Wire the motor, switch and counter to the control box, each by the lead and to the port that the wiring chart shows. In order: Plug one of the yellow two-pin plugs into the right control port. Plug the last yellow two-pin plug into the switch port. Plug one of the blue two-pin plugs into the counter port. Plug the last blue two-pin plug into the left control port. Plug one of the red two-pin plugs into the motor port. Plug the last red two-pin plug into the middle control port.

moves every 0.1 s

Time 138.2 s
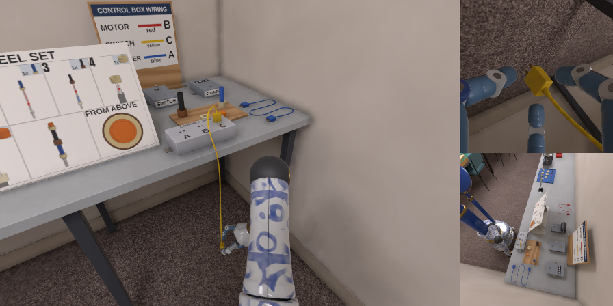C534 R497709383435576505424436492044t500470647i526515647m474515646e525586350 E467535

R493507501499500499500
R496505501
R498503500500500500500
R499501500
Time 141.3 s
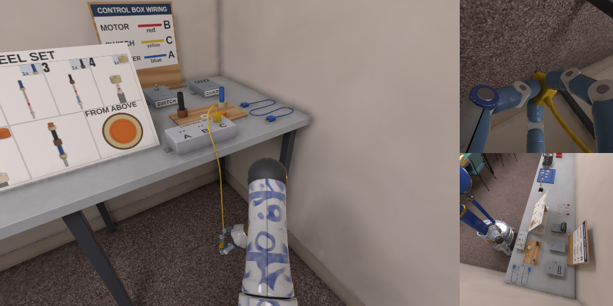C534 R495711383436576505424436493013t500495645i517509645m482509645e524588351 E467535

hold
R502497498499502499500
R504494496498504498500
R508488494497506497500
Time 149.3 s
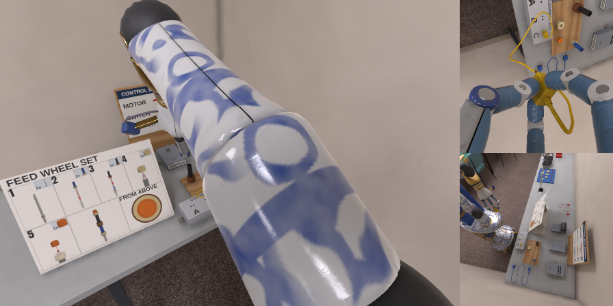C534 R481567352505590544509456589013t500495645i517509645m482509645e518539259 E467535

R500479500e500479500
R500479500e500479500
R500479501e500479500
R500478500e500479500
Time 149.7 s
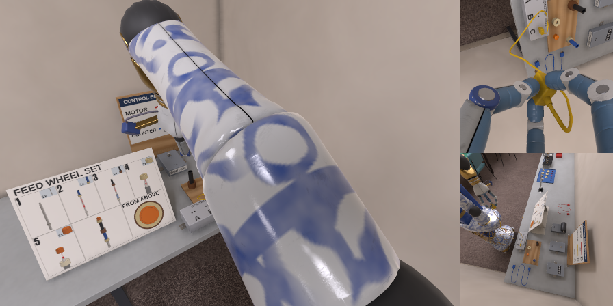C534 R481567352505590544509456589013t500495645i517509645m482509645e518539259 E467535

R500479500e500479500
R500481500e500479499
R500485500m514495493e500479498
R500488500i485495492e500484498
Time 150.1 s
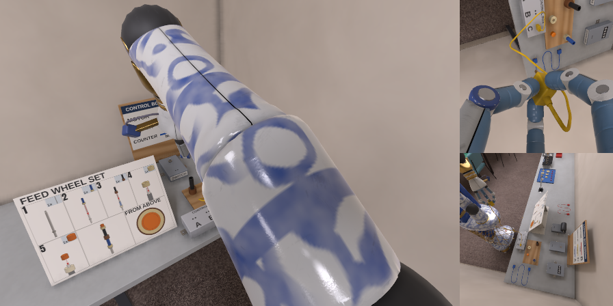C534 R481569352505590544509456589013t500495645i517509645m482509645e518539259 E467535

R500491500e500490499
R500494500e500495500
hold
hold
hold
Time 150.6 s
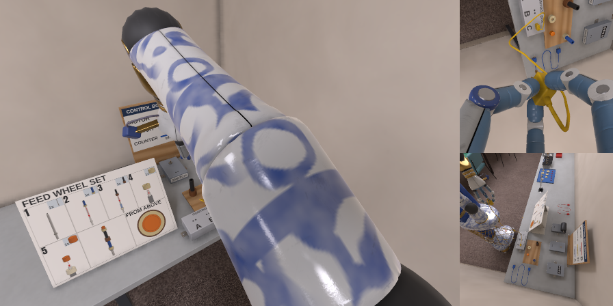C534 R481569352505590544509456589013t500495645i517509645m482509645e518538259 E467535

B503497500
B509490500
R501500502 B517480500
B525472499
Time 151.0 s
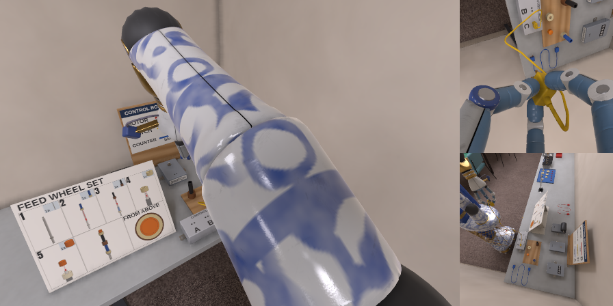C534 R481569352505590544509456589013t500495645i517509645m482509645e519538259 E467535

B532465499
B537459499
B541455499
B544452499
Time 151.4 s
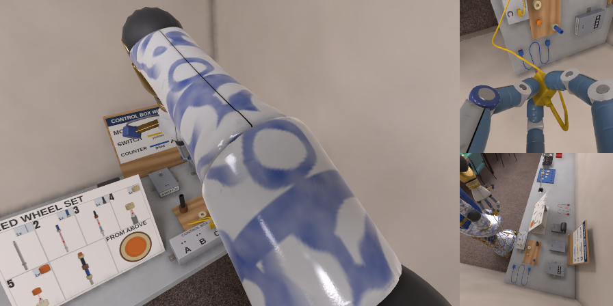C534 R482569352505590544509456589013t500495645i517509645m482509645e518538259 E467535

B544451500
B543453500
B539457499
B534462499
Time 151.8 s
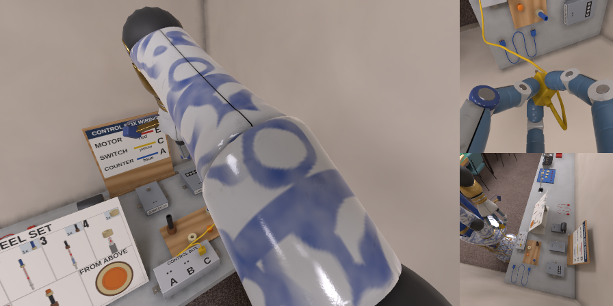C534 R482569352505590544509456589013t500495645i517509645m482509645e518538258 E467535

B529469499
B522477500
B513486500
hold
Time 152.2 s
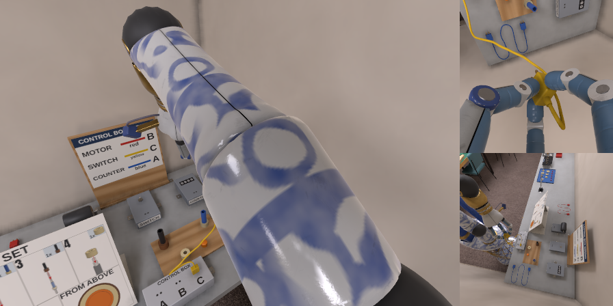C534 R482569352505590543509456589013t500495645i517509645m482509645e518538258 E467535

hold
hold
hold
hold
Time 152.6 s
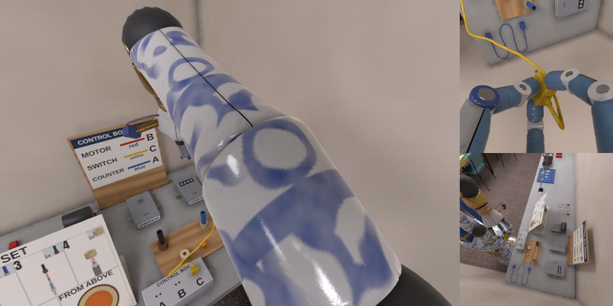C534 R482569352505590544509456589013t500495645i517509645m482509645e519538259 E467535

hold
hold
hold
hold
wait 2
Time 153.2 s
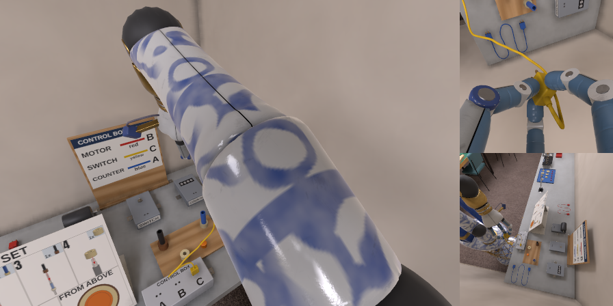C534 R482569352505590544509456589013t500495645i517509645m482509645e519538259 E467535

R497499504
R493498510501500500500
R488496520502500500500
R482493527503500499500
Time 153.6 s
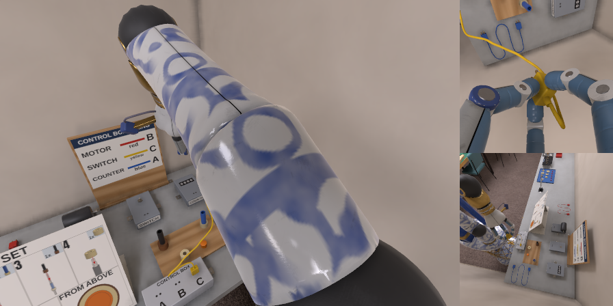C534 R479568357505589545509455589013t500495645i517509645m482509645e517537263 E467535

R477492534503500499500
R474492540504501500500
R473492542505500500500
R472492541505500500500
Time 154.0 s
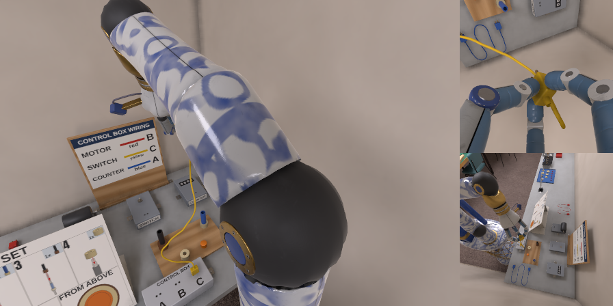C534 R470565371506588548510452587013t500495645i517509645m482509645e511537281 E467535

R472496539505500499500
R473501539505500499500
R474509536505500500500
R475516534505500500500
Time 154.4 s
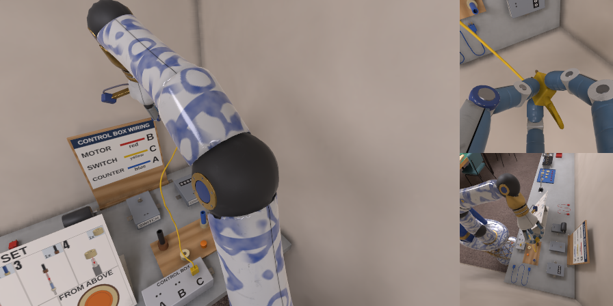C534 R457565389507584553509446584013t500495645i517509645m482509645e502542299 E467535

R475520532505500500500
R475522531505500499500
R475523531505500499500
R475523530505500500500
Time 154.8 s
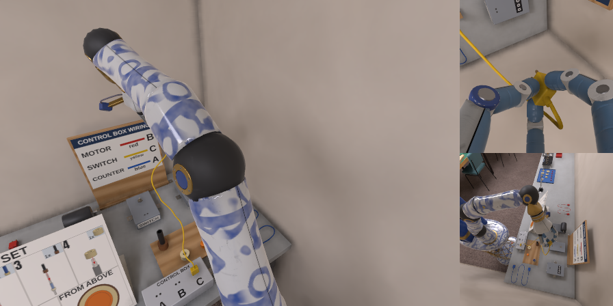C534 R448573401508582557509442581013t500495645i517509645m482509645e494549310 E467535

R478521528504500500500m515495493
R482518524504500500500
R486513517
R491507510502499500500
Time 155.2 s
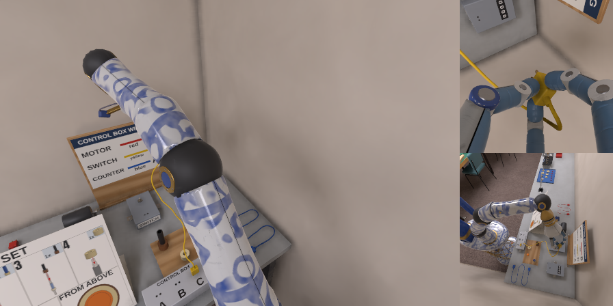C534 R439582413509579561510438578013t500495645i517509645m482509645e486556318 E467535

R496503504
hold
R501500500501500500500
hold
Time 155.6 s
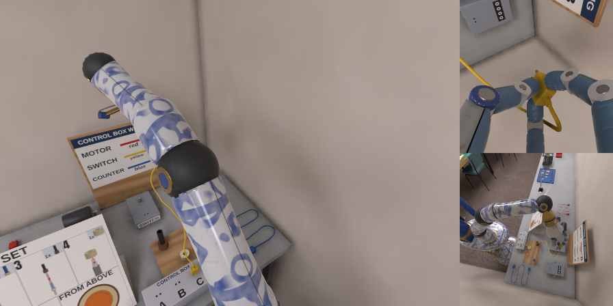C534 R438583414508578562509437577013t500495645i517509645m482509645e486557318 E467535

R500499500
hold
R500500500
R500505500499499500500
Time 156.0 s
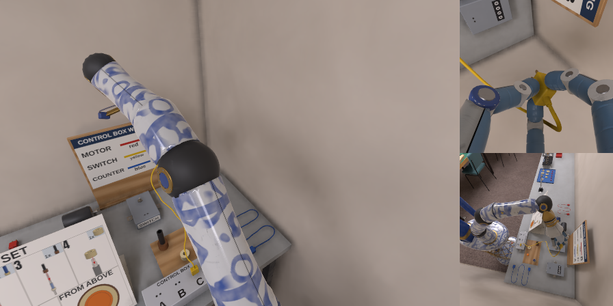C534 R438583414508578562509437577013t500495645i517509645m482509645e486556318 E467535

R499511499498497499500
R498522498497495499500
R497531498496493499500
R497541498495491498500
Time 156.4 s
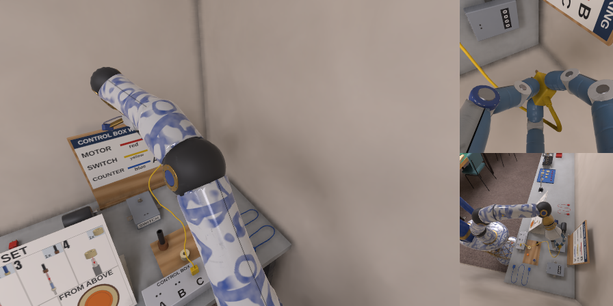C534 R436594413505581559501441581013t500495645i517509645m482509645e488555318 E467535

R495547497494489498500
R495549496494488498500e510501507
R496549496494488499500e509503510
R496549497494489499500e507505511
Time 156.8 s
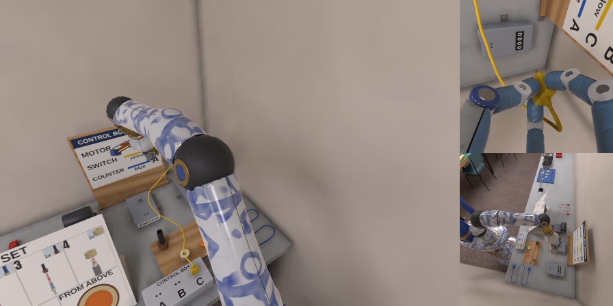C534 R434615412498585552485448584013t500495645i517509645m482509645e492555320 E467535

R495549497494488499500
R495548496495488499500
R494547495495488500500
R491544493495488500500
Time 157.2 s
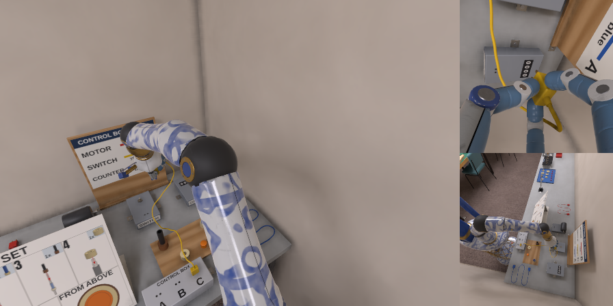C534 R431636409490589545470455584013t500495645i517509645m482509645e493559325 E467535

R489541491495487500500
R486537488496487500500
R485535487496488500500
R484533487497490501500
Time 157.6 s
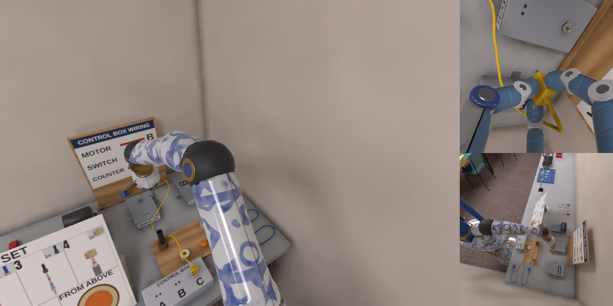C534 R425652404483591537455460580013t500495645i517509645m482509645e492564330 E467535

R485532488497491501500
R487530490498494501500
R489528492499497501500
R490524493500498500500
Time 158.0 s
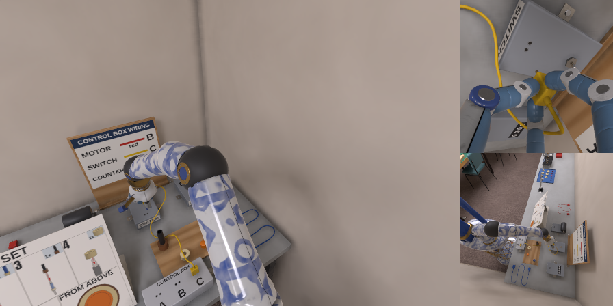C534 R419665400480592533450461577013t500495645i517509645m482509645e489569333 E467535

R492520494
R495514497
R497509497t500503498m516495492e498505503
hold
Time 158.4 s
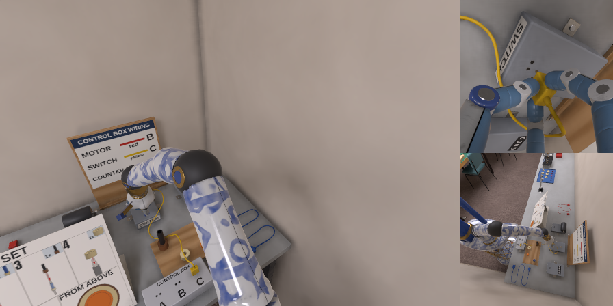C534 R417670398480592533449461577013t500495645i517508645m482509645e486572334 E467535

R500500500
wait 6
R500501501
R500502501
R500505501
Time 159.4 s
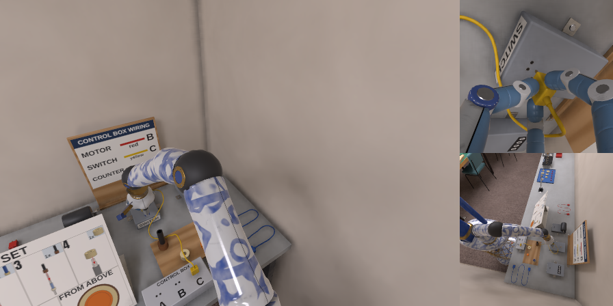C534 R417670398480592533449461577013t500495645i517508645m482509645e486572335 E467535

R500507501
R500506501
R500504501499500501500
R501503501
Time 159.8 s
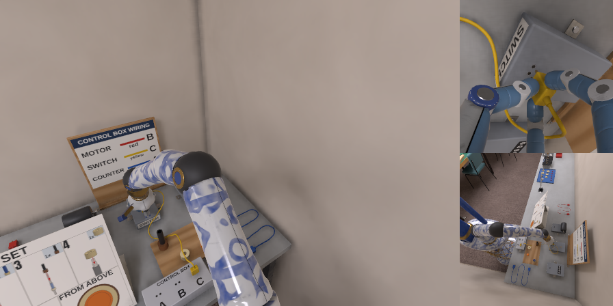C534 R417673399479592533449461577013t500495645i517508645m482509645e486574336 E467535

R501504500500500500500
R500505499
R499505500
R500504501
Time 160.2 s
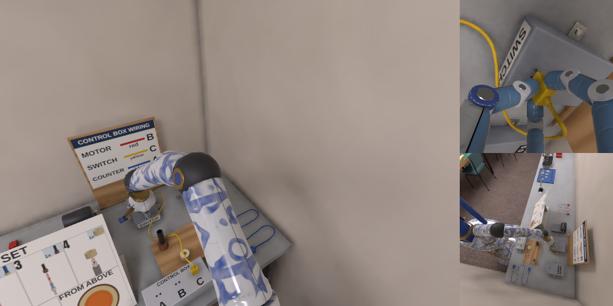C534 R417675399479592533449461577013t500495645i517508645m482509645e485575336 E467535

R500504500
hold
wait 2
Rt500510495i478491487m522491487
Rt500516490i471487480m529487480
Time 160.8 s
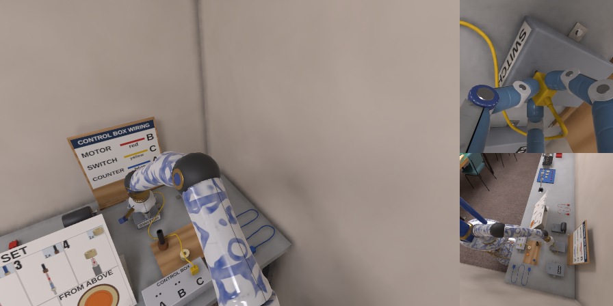C534 R417675399479592533449461577012t500495645i517508645m483509645e485575336 E467535

R501503501i470487479m530486479
R500504501
R500505501
R500508501
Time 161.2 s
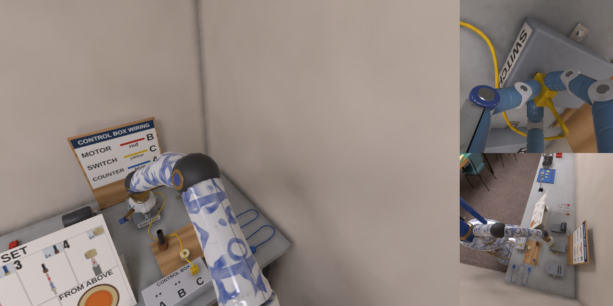C534 R417676399479592533449461577011t500497644i516508644m483509644e484575337 E467535

R500511501
R501513501
R500513501
Rt500517488i473485483m527486483
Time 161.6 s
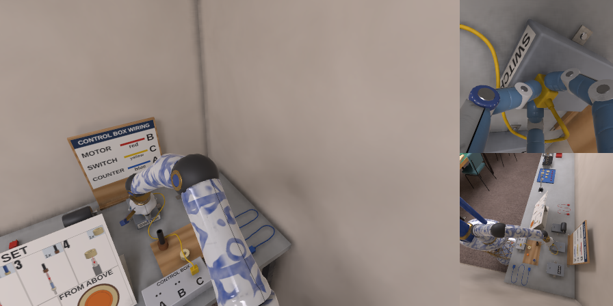C534 R417678399479592533449461577011t500497643i516508644m483509644e484576337 E467535

hold
hold
R500502502
R500497502
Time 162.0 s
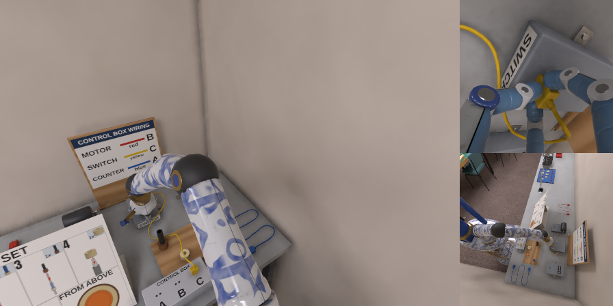C534 R417678399479592533449461577009t500498642i517507644m483508644e484576337 E467535

R500496501
R500495501
R500495501
hold
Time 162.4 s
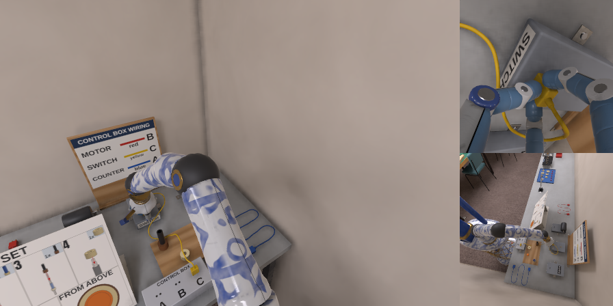C534 R417677399479592532449462577010t500497643i517506645m483507645e485576336 E467535

hold
R500498500
R500499500t500513492i479491488m521491488
Rt500505498i492497497m508497497
Rt500499500i501500500m499500500
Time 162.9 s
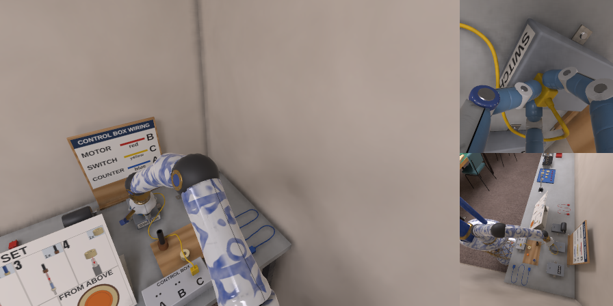C534 R417677399479592533449461577011t500497644i517506645m482507645e484576337 E467535

Rt500499500i501501500m499501500
Rt500499499i501501499m499501499
Rt500498499i501501499m499501499
Rt500492500i504504500m496504500
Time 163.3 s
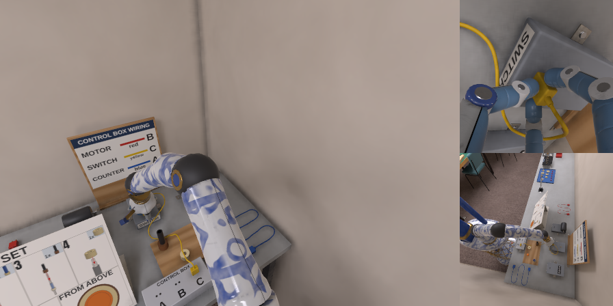C534 R417677399479592533449461577016t500494644i519507645m480508645e484576337 E467535

Rt500481501i508508501m493507501
Rt500482502i506507501
Rt500489502i502504501m497503501
Ri498501501m501501501
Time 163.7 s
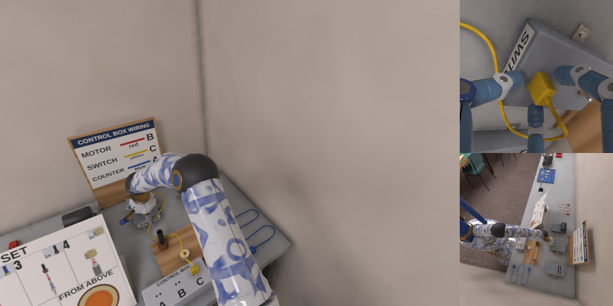C534 R417677399479592533449461577038t500477645i525514646m474514646e484576336 E467535

Rt500498502i497499501m503499501
Rt500497502i497498500m504498500
Rt500496502i498499500
Rm502499500
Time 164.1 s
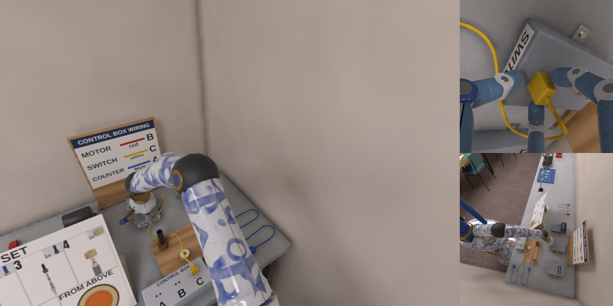C534 R417677399479592533449461577033t500477646i522513647m478513646e484575337 E467535

Rt500492502i502501500m498501500
R501499500t500488501i504503500m496503500
R501496499t500487501
R502487497t500496500m497502500
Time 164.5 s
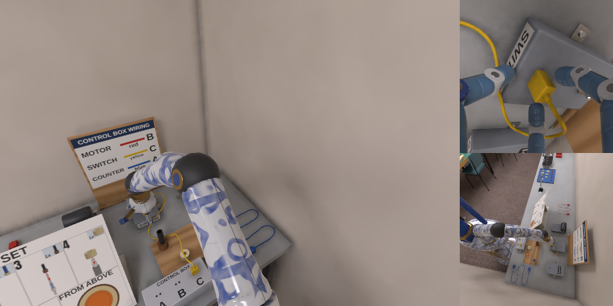C534 R417676398479592533449461577046t500466647i525515647m475515646e485575336 E467535

R503479495t500502499
R504470494
R504463494
R503456494t500501500
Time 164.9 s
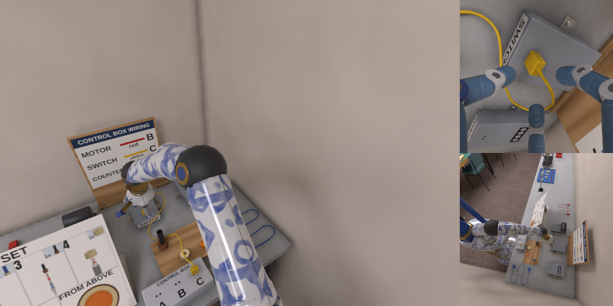C534 R419662396479592533449461577045t500469646i526516647m474515647e488568332 E467535

R503452496t500501500e515482489
R504451498
R508454500499498499500t500498500i503501500m498501500
R516466500498494497500
